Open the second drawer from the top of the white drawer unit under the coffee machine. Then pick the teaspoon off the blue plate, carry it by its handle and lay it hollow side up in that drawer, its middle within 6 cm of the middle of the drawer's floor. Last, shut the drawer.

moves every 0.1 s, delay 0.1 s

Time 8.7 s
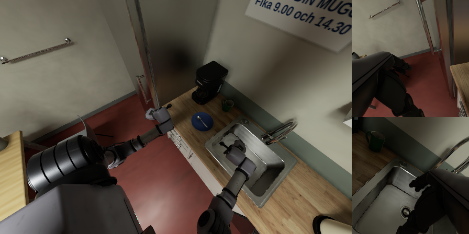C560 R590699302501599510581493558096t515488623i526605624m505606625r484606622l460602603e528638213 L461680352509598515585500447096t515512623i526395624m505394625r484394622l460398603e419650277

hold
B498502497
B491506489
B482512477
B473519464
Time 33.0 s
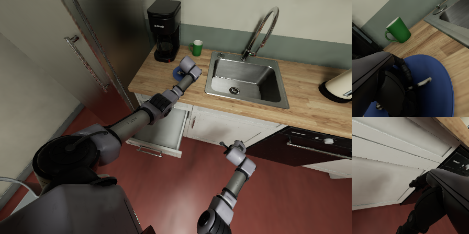C560 R590699302501599510581493558096t515488623i526605624m505606625r484606622l460602603e528638213 L519651426502599512485512402010t515471607i522436610m505456574r489460566l473462560e477607323

Li500505500
Lt500497501i500505500
Li500505500
Lt500498501i500505500
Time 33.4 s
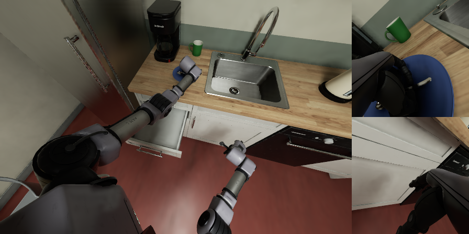C560 R590699302501599510581493558096t515488623i526605624m505606625r484606622l460602603e528638213 L519651426502599512485512402002t516467608i522443610m505456574r489460566l473462560e477607323

Lt500497501i500505500
Lt500497500i500505499
Lt500501500i500501499
Lt501496498i500504497m500500499r500500499l500500499
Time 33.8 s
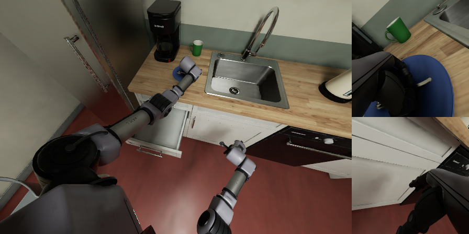C560 R590699302501599510581493558096t515488623i526605624m505606625r484606622l460602603e528638213 L519651426502599512486512402000t516465608i521447610m505456574r489460566l473462560e477607323

Lt501491496i499508494m500500497r500500497l500500497
Lt501488495i499511493
L500499500t501493497i499508496m500500497r500500497l500500498
L500496499t501497499i500504498m500500497r500500497l500500498
L500490499t501500500i500502499m500500497l500500498
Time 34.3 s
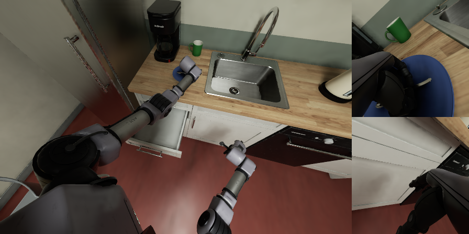C560 R590699302501599510581493558096t515488623i526605624m505606625r484606622l460602603e528638213 L519651426502599512486512402000t515463607i521448609m505456571r489460563l473462557e477607323

L500482500r500499499l500499498
L500475501t501498500i500504498l500499500
L500468501
L500470500m500500501l500500501
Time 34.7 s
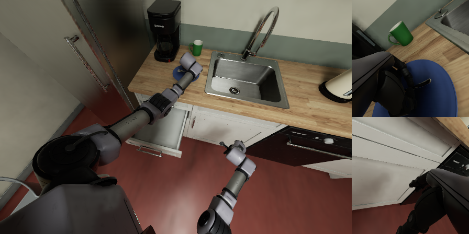C560 R590699302501599510581493558096t515488623i526605624m505606625r484606622l460602603e528638213 L519644426502599512486512402000t516463607i521449609m505456568r489459561l473461555e477607324

L500474500t501496499i500504498r500500501
L499484500
hold
hold
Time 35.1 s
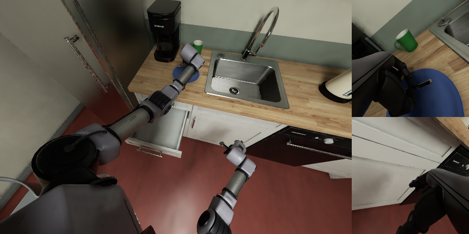C560 R590699302501599510581493558096t515488623i526605624m505606625r484606622l460602603e528638213 L519634426502599512485512402000t515463608i521449610m505456569r489459562l473461556e477604325

hold
L501500500
L497500496
L491500487
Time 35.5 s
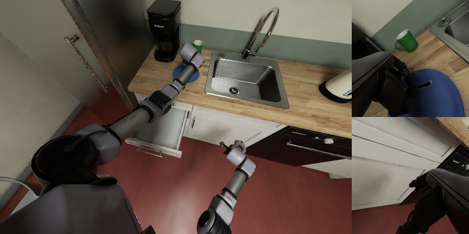C560 R590699302501599510581493558096t515488623i526605624m505606625r484606622l460602603e528638213 L519633426502599512485512402000t515463608i521449610m505456569r489459562l473461556e477604325

L482501476499499500500
L474501464498498500500
L468500455497497501500
L465500452496497501500
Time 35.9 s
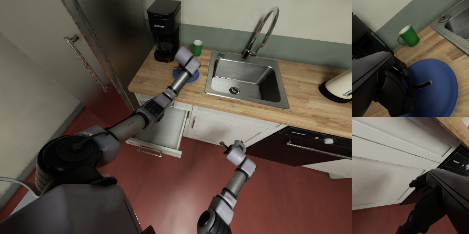C560 R590699302501599510581493558096t515488623i526605624m505606625r484606622l460602603e528638213 L511633414502599511487512401000t515463608i521449610m505456569r489459562l473461556e468617322

L464500452496498501500
L464500452496498500500
L464500452496497500500
L465500452496497501500
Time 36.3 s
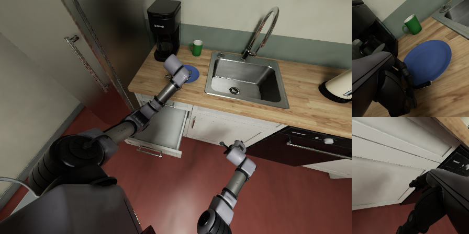C560 R590699302501599510581493558096t515488623i526605624m505606625r484606622l460602603e528638213 L497633394501600508491508401000t515463608i521449610m505456569r489459562l473461556e449630317

L465500452496497501500
L465500453496498500500
L464503453496497500500
L464507453496497501500
